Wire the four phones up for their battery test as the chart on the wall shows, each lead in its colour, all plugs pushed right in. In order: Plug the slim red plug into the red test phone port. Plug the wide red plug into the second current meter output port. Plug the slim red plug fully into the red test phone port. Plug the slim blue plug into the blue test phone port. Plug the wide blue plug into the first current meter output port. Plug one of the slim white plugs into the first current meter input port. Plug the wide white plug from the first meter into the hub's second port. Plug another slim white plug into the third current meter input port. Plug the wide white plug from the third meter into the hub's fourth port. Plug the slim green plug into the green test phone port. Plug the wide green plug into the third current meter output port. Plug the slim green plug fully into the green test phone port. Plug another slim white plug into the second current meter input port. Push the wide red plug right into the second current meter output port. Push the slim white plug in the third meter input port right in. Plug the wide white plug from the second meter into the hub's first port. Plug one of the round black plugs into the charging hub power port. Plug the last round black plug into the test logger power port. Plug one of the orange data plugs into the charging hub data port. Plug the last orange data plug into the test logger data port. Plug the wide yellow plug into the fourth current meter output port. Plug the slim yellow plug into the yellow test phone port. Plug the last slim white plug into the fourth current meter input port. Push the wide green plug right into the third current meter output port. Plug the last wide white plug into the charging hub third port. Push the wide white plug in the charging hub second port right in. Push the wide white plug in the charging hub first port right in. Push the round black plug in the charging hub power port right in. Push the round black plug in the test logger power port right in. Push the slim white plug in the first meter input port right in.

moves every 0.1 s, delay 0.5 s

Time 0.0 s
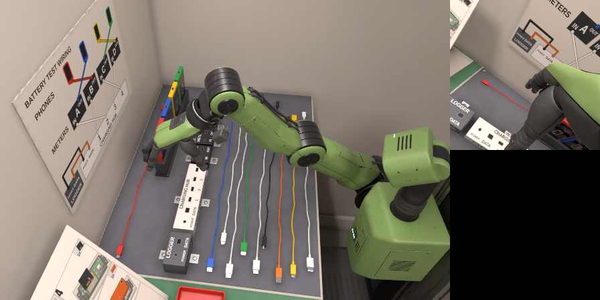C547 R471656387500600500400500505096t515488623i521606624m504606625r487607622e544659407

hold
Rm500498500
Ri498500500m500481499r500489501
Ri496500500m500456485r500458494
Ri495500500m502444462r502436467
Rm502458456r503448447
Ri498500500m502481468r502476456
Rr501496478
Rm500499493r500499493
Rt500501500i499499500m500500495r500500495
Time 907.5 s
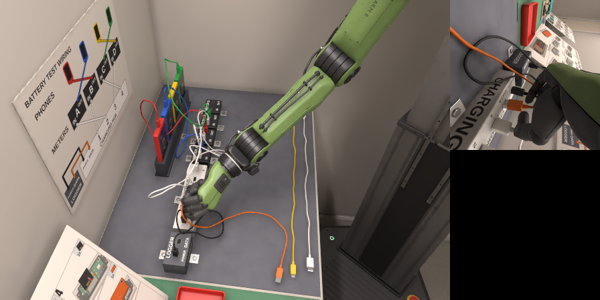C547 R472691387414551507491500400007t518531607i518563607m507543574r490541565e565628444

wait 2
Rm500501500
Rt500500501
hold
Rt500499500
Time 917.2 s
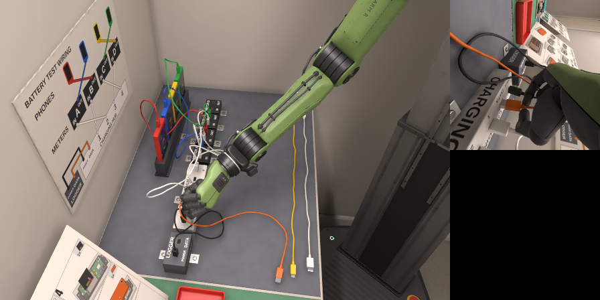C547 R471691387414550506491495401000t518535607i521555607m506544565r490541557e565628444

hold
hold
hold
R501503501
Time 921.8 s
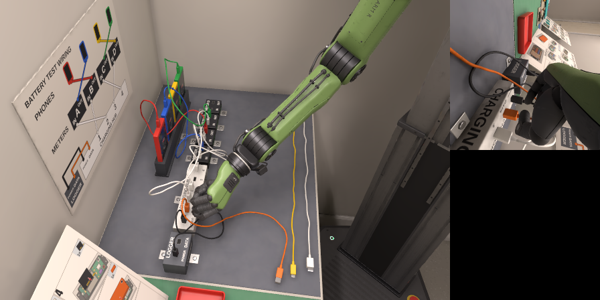C547 R479691386416554504492495400008t517531607i518563608m506544574r490540566e570628447

R520491479483512481500
R527492480484512481500
R531493483485512481500
R532496486485512481500
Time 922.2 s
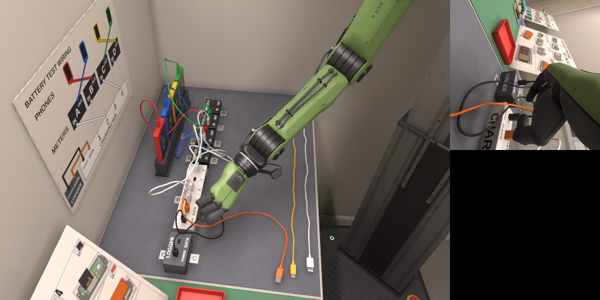C547 R485689380431572502475478406014t517526606i517567608m506544574r490540566e573629447

R531501489485513481500
R529506489485514481500
R526510489485514481500
R523512487485514482500
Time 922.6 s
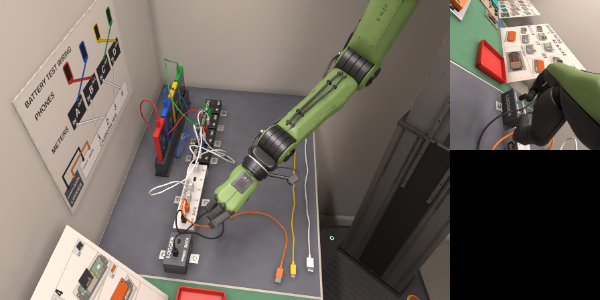C547 R495685371453588492451467420014t517526606i517567608m506544574r490540566e578630444

R522513485485514482500
R522514483485515481500
R522516482486515481500
R523517481486514481500
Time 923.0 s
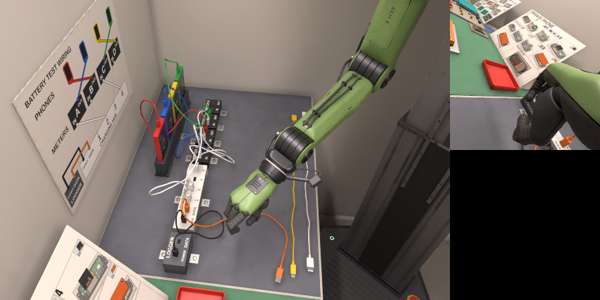C547 R508687365476595479427468439014t517526606i517567608m506544574r490540566e586631442

R524519482488514482500
R519519491492510486500
R512517500497506491500
R506510503
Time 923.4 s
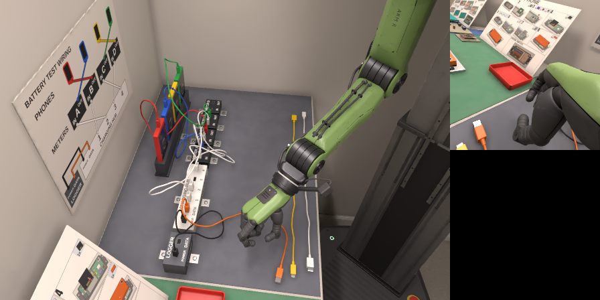C547 R519692358496592460409480464014t517526606i517567608m506544574r490540566e591632437

hold
hold
R501500500
hold
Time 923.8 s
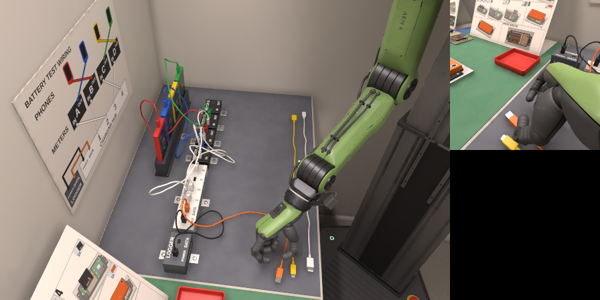C547 R528700352508584447402498482014t517526606i517567608m506544574r490540566e595632431

hold
R500501499
R500503498
R501503496
R502503495
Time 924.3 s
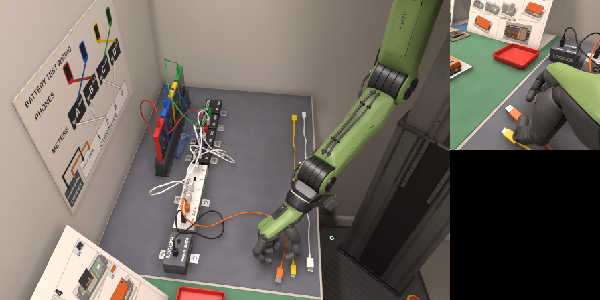C547 R529702353509584447401500483014t517526606i517567608m506544574r490540566e595632431

R501503495499500500500
R501504496
R501504496
R501504497
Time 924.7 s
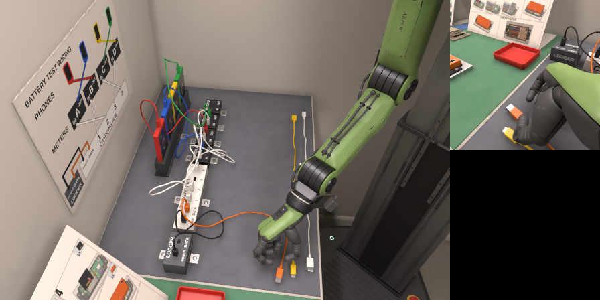C547 R529703352509584447402500483014t517526606i517567608m506544574r490540566e595632431

R501505498
R501506500
R500506500
R500506500
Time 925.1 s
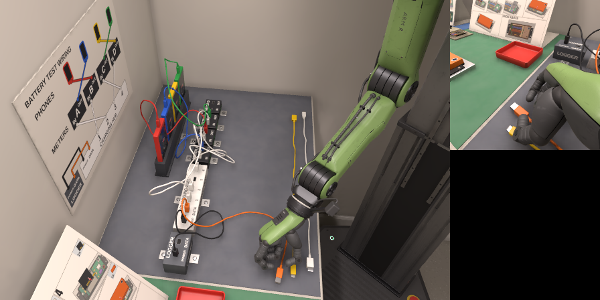C547 R530704351510584446402500483014t517526606i517567608m506544574r490540566e595632429

R500505500
R500504500
hold
R500503500t499500501
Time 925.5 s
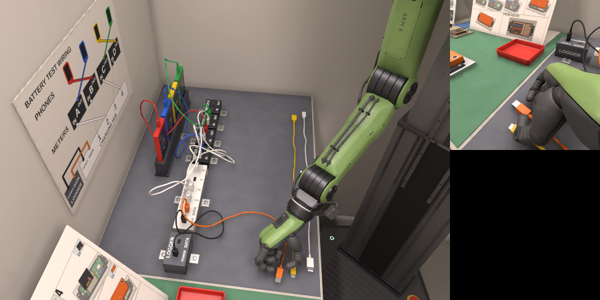C547 R530706350510584446402500482014t517526606i517567608m506544574r490540566e594632428

hold
R500500500500500500500
hold
hold
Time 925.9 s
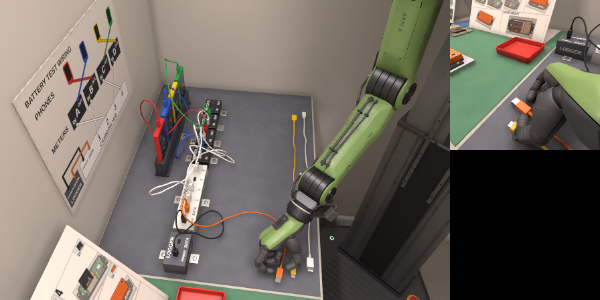C547 R530708350510584446402500482014t518526606i517567608m506544574r490540566e593632427

Rt499499501
hold
hold
Rt499504500i500496500
Rt500505500i501495500
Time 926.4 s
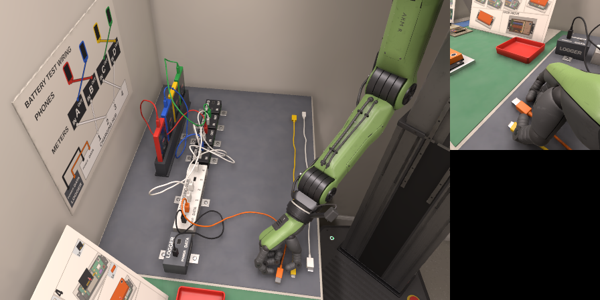C547 R530708350510584446402500482014t518527606i517567608m506544574r490540566e593632427

Ri501495500
Ri501495500
Ri500495500
Rt499502500i500495500
Rt499498499i500499499
Rt500503498i501496497m500500499r500500499
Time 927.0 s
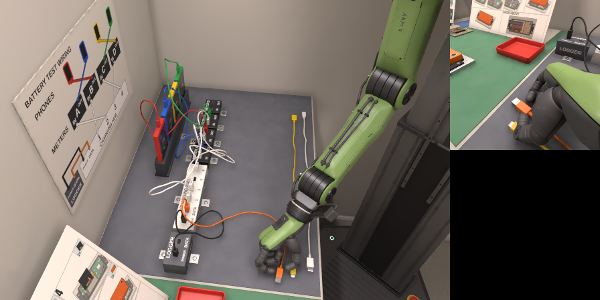C547 R530708350510584446402500482010t518529606i518565608m506544574r490540566e593632427

Rt500501499i500499499
R499501501t500500501i499501501m500500501r500500501
R496501500t500498501i499503501m500500501r500500501
R494500500
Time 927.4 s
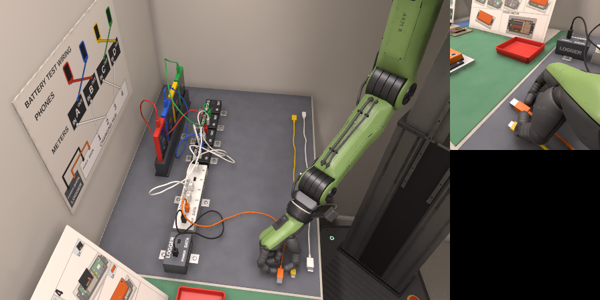C547 R530708350510584446402500482005t518531607i518560608m506544574r490540566e593632427

R493501499500501500500i500501500
R492501499
R492502499
R492502500
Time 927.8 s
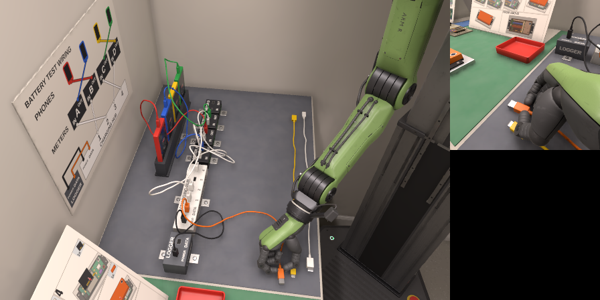C547 R530708350510584446402500483004t518532606i518559607m506544574r490540566e593632427

R493503500
R495503500500500500500
R497502500t500501500
R499500500500500500500
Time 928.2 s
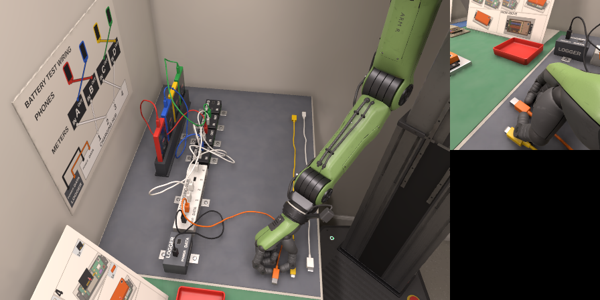C547 R527708350509584446401500483007t518530607i518561608m506544575r490540567e591632426

Rt500501500
hold
Rt499498500i499502500
hold
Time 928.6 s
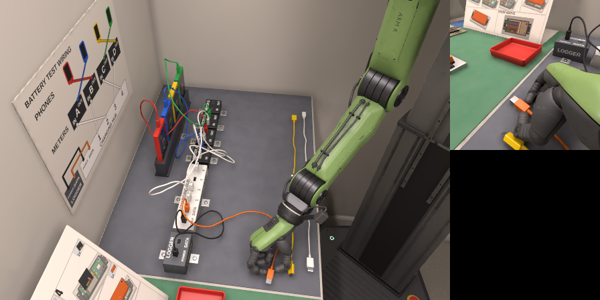C547 R524709349509584446401500484007t518530607i518561608m506544575r490540567e588632425

R500500500
Rt500501500
hold
R500501499
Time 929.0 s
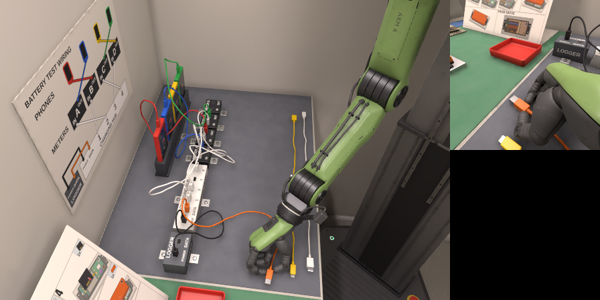C547 R524709350509584446401500484006t518531607i518561608m506544575r490540567e588632425

R499501498
hold
R500501498
R500501498t501500500
Ri500500501
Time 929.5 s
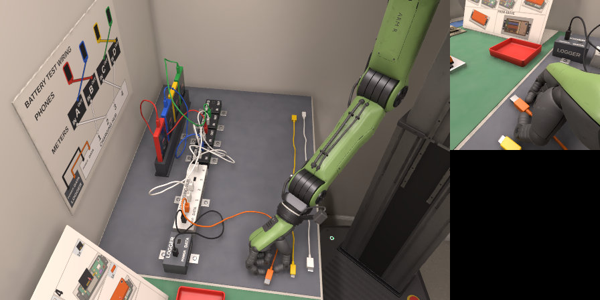C547 R524709350509584446401500484008t517530607i518563608m506544575r490540567e588632425

hold
Rr500500499
hold
Rt499501500i500498500
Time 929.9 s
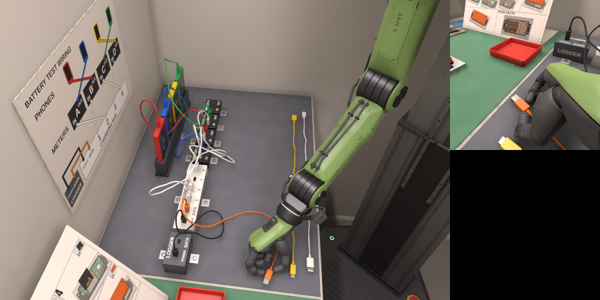C547 R523709349509584446401500484008t518530606i518563608m506544575r490540567e587632425

Rt499505500i501495500
hold
Rt500501499i500499499
Rt501507496i501493495m500500498r500500499
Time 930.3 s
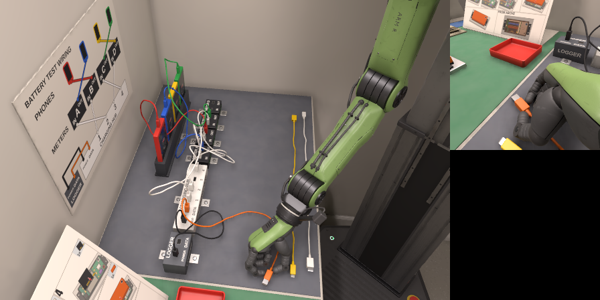C547 R523709349509584446401500484008t518530607i518562608m506544575r490540566e587632425

Rt501513493i502487492m500500497r500500497
Ri502488493m500500497
Rt501513493i502488493m500500497r500500497
Rt502515491i503487492m500500497r500500497
